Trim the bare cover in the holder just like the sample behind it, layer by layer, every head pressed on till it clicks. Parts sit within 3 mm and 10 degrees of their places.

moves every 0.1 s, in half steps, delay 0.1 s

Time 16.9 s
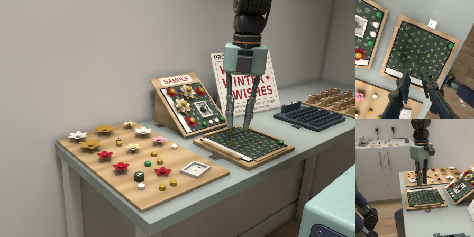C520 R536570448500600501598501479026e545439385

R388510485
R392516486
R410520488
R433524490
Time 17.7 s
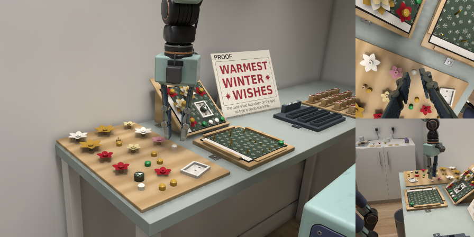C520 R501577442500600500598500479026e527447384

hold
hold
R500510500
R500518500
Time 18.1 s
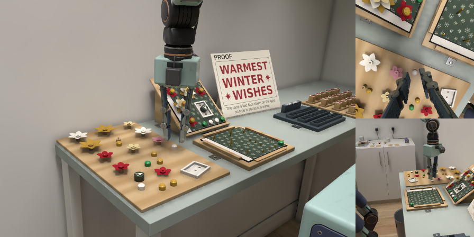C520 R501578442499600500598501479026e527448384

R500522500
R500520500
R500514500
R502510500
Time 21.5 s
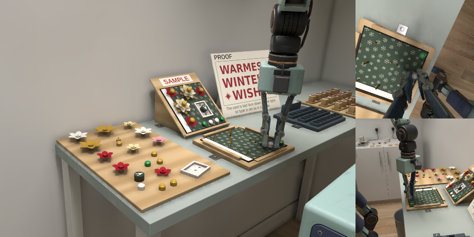C520 R560580444499600501598501479013e557440390

hold
R500502500
R500506500
R500508502
R500508502
R500506500
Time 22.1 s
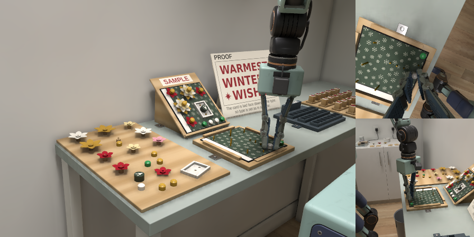C520 R560581444499600501598501479013e557441391

R500506500
R500506500
R500500500
hold
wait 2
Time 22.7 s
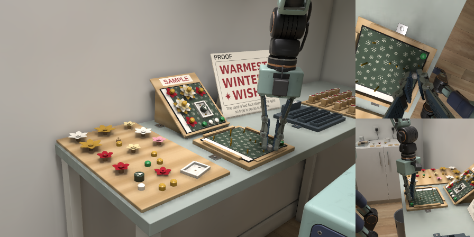C520 R560581444499600501598501479013e557441392

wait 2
R500506500
R500512500
R500516500
R500518500
R500518500
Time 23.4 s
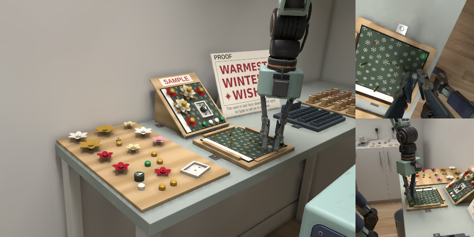C520 R560582444499600501598501479013e557442392

hold
hold
R500510500
R500502500498500500510
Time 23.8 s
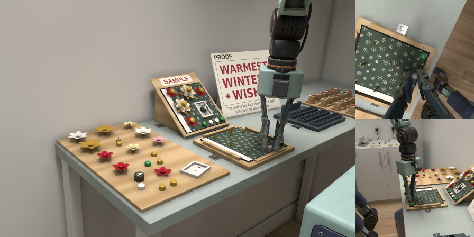C520 R560582444499600501598501479013e557442392

R500502500500500500509
hold
R500502500500500500500
hold
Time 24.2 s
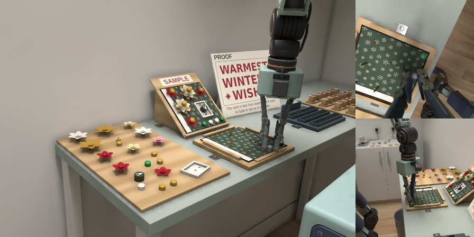C520 R560582444499600501598501479013e557442392

hold
hold
hold
R500498500
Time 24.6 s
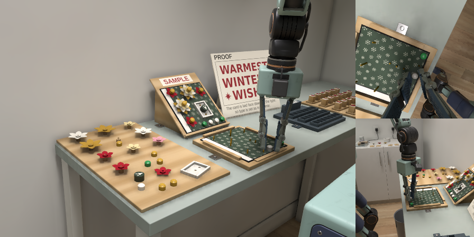C520 R560582444499600500598501479022e556442392

R499482498
R491464494
R464456477
R432462457
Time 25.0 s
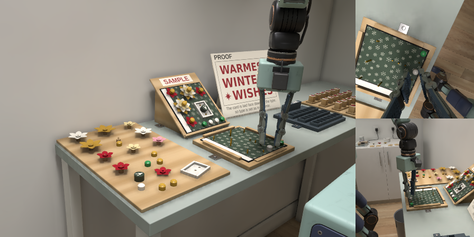C520 R558577443499600501598501479022e556439389

R409470443
R397478433
R393488431
R393494431
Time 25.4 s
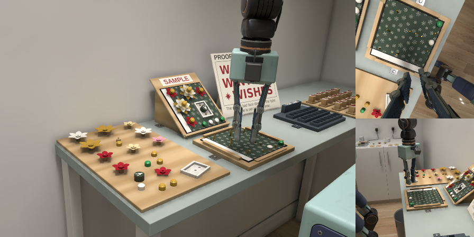C520 R538571430499600501598501479022e548432378

R395496433
R395500431
R393504431
R395506433
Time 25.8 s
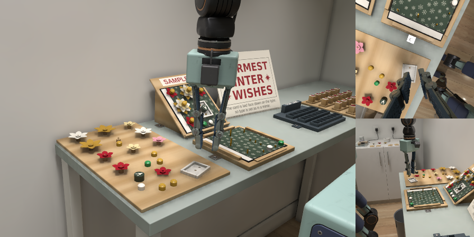C520 R515570414500600500598500479022e538430368

R397510433
R400514436
R420520447
R434522457
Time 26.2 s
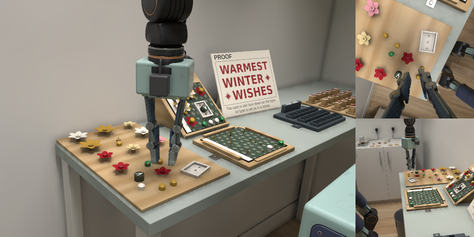C520 R493573400500600500598500479022e527432360

R459522473
R479520487
R493512494
R498504500
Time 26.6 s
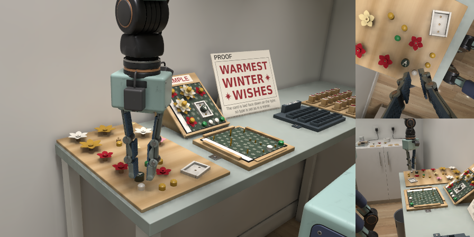C520 R485577395500600500598500479022e520436358

hold
hold
R500510500
R500518498
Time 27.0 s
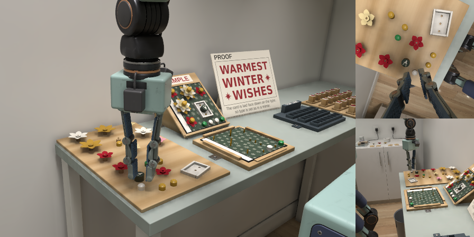C520 R485578395499600500598501479022e520436358

R500522500
R502520500
R500516500
R500510500
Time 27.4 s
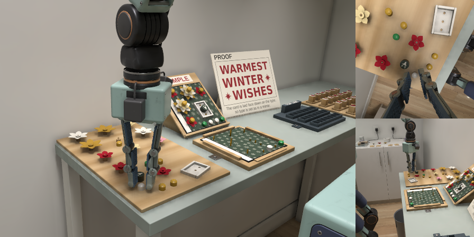C520 R485582395499600500598501479022e518438360

hold
hold
R500500500500500500478
hold
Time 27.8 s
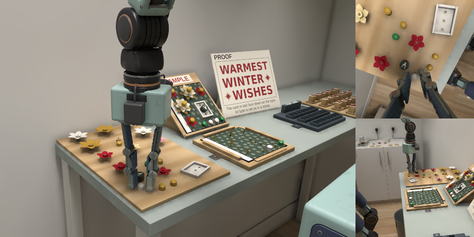C520 R485583395499600500598501479022e517439361

hold
hold
hold
hold
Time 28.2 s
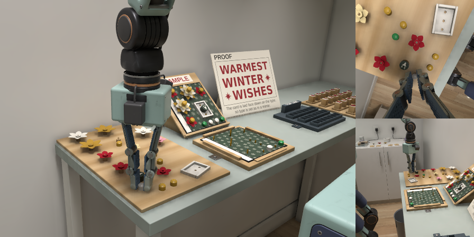C520 R485583395499600500598501479012e517439361

hold
hold
R500480500
R505460503
R530452520500502500500
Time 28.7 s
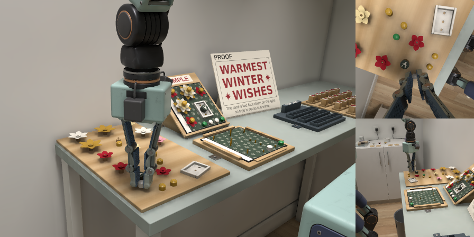C520 R485580395499600500598501479012e518438360

R560454540500506500500
R583466555500510500500
R597474565500512500500
R603484568498514500500
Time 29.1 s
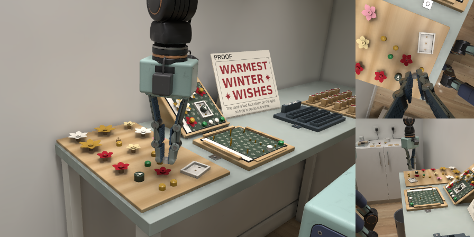C520 R499571404499600500596501474012e528432360

R603490568499514498500
R603494568500514498500
R603496568500514498500
R603500568500514500500
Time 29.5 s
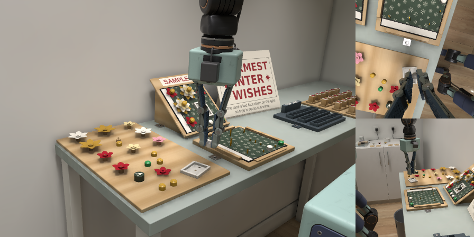C520 R522569419499600500593501464012e538430368

R605502569502514500500
R605506569502514499500
R601510566500514498500
R597514567500514498500
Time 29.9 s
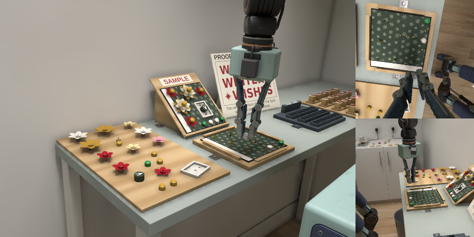C520 R544570434499600500589501454012e546432377

R595518565502514499500
R575528547502512500500
R552534533502510500500
R526534519502506499500
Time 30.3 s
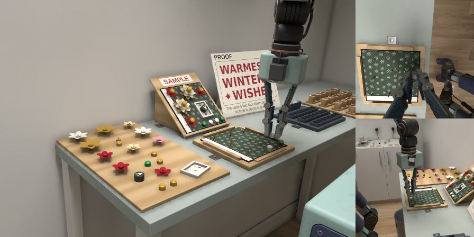C520 R563575446498600500584501445012e554439388

R507526504500504498500
R498512500
R498504500
hold
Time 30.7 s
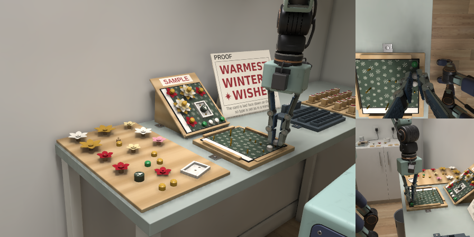C520 R565580448499600500582501443012e555443393

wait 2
R500502500
R501504502
R501506502
R500506500
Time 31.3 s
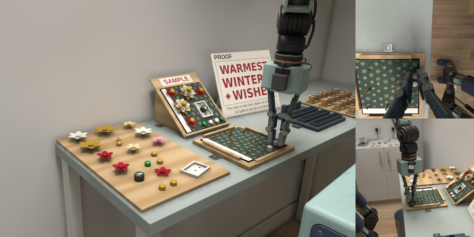C520 R565580448499600500582501443012e555443393

R500506500
R500506500
R500506500
R500506500
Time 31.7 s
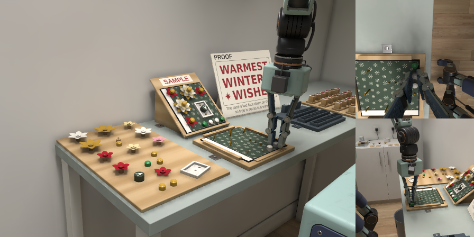C520 R565581448499600500582501443012e555444394

R500506500
R500500500
hold
hold
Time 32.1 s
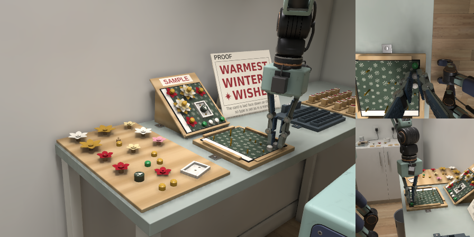C520 R565581448499600500582501443012e555444394

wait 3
R500506500
R500512498
R500516498
R500520498500500500500
hold
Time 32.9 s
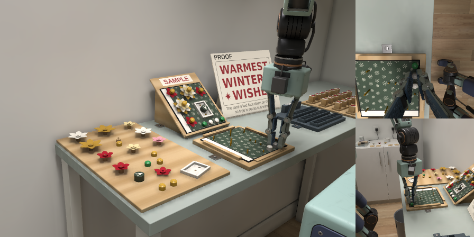C520 R565582448499600501582501443012e555444394

R500518500
hold
hold
R500510500
R500504500500500500510
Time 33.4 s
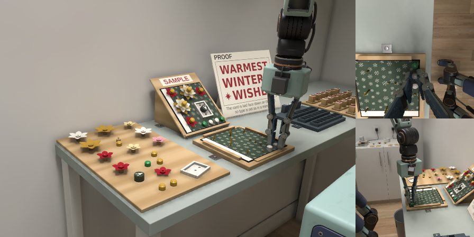C520 R565582448499600501582501443012e555444394

R500502500
hold
hold
R502498500
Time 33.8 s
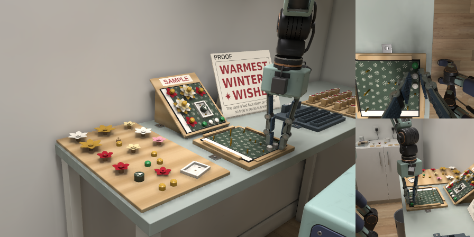C520 R565582448499600501582501443022e555444394

R500484500
R492466498
R464458487500502500500
R432460475500504500500
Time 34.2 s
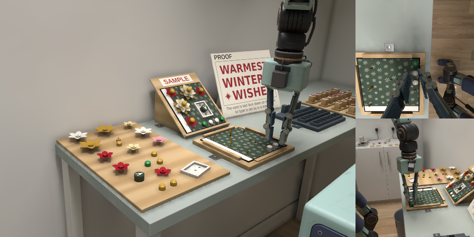C520 R563577448499600501582502443023e555442392

R405470466500508500500
R394478462498510500500
R385486457498510500500
R387492458500510500500
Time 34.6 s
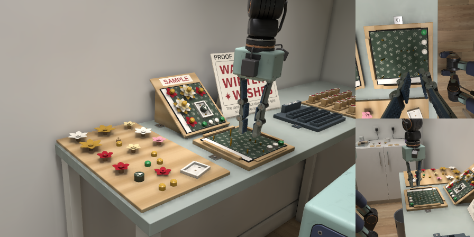C520 R542571440499600501579501438023e545436382

R388496460500510500500
R386500460500510500500
R384504459500512500500
R388506460500512502500
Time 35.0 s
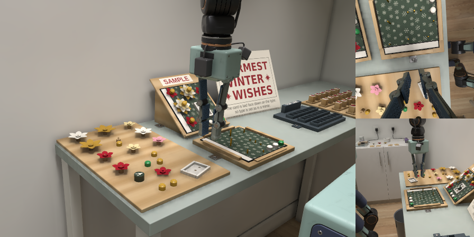C520 R517570431500600501574501432023e533436373

R390512461500510502500
R396516462500510502500
R415520469500508500500
R436522476500508500500
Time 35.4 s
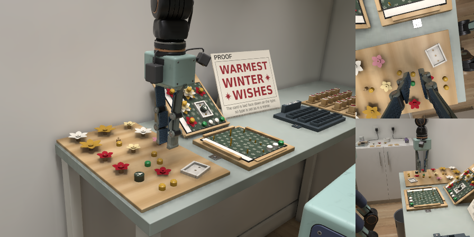C520 R494573422499600500568501426023e521439367

R458522486500506502500
R479520493
R494510499
hold
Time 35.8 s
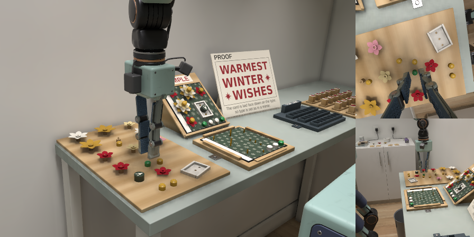C520 R486577419499600500565500424023e515444366

R500500500
hold
R500502500
R500510498
R500518498
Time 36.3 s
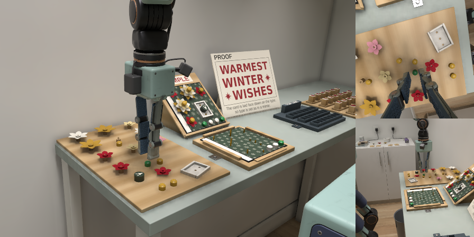C520 R486578419499600500565501424023e515444366

R500522500
R498520500
R500514500
R500510500
